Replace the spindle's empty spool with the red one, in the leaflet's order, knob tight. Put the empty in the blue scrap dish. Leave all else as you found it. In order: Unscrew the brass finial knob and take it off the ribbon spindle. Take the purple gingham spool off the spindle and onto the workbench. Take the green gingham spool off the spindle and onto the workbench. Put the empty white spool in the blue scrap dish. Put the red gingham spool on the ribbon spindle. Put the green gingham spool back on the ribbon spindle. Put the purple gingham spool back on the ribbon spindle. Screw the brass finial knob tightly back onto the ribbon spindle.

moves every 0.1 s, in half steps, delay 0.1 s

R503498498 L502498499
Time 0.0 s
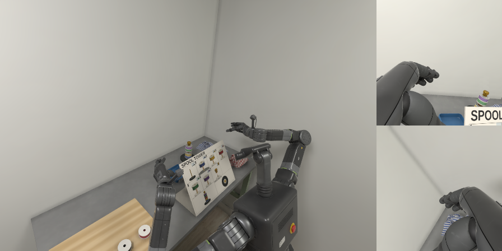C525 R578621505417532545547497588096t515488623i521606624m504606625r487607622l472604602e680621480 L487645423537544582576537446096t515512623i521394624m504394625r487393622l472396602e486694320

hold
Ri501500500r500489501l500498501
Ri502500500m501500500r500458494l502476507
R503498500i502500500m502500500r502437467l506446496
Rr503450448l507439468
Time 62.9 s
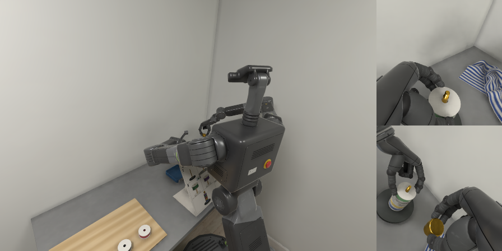C525 R542658548500600500409500542023t516527624i524565626m506565625r489543556l478542551e636583523 L511680540566570527538500408046t515485624i524422626m507425625r490460562l479461556e464630431

L500434497r500500497l500500498
L500446497t500488499r500500497l500500498
L499462496
L500478497i500507499r500499497l500499498
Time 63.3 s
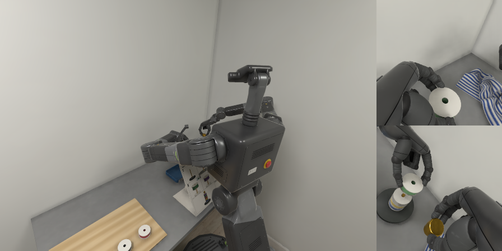C525 R542658548500600500409500542023t516527624i524565626m506565625r489543556l478542551e636583523 L511671540566570527538500408046t515485625i524423626m507426625r490460559l479461554e461626431

hold
hold
Lt501488498r500499499l500499499
hold
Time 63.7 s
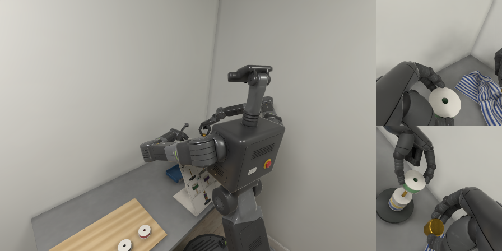C525 R542658548500600500409500542023t516527624i524565626m506565625r489543556l478542551e636583523 L511669540566570527538500408046t515485625i524423626m507426625r490459557l479459552e461626431

L492498493
L480500487502502499500t502488499i499507499r499499499l500499499
L459504478502504499500
L436506471503506498500
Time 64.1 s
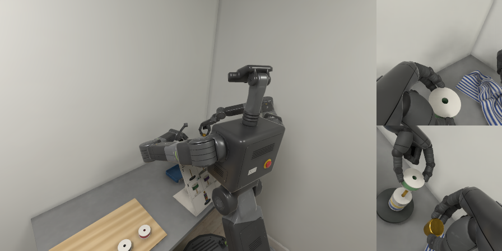C525 R542658548500600500409500542023t516527624i524565626m506565625r489543556l478542551e636583523 L508670539566570527537500407046t516485624i524423626m507426625r490458556l478458551e459625429

L418510464505508496500
L406518458505508496500
L409532458505508496500
L417552462505508496500
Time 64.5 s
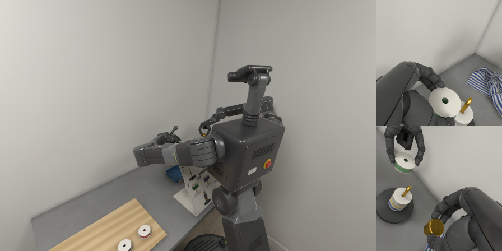C525 R542658548500600500409500542023t516527624i524565626m506565625r489543556l478542551e636583523 L491673532569568525533502405046t516485624i524423626m507426625r490458556l478458551e455628419

L437574470505506496500
L460594480503504498500
L482602489
L496602495
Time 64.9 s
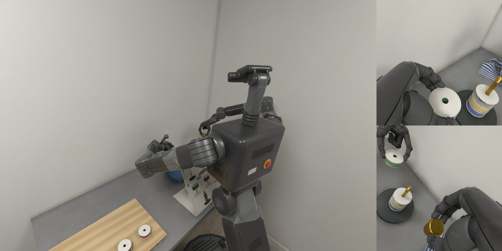C525 R542658548500600500409500542023t516527624i524565626m506565625r489543556l478542551e636583523 L481693527571566524530503405046t516485624i524423626m507426625r490458556l478458551e462641417

L500588497
L502568499501500502500
L499548498
Rt501515496 L499534498
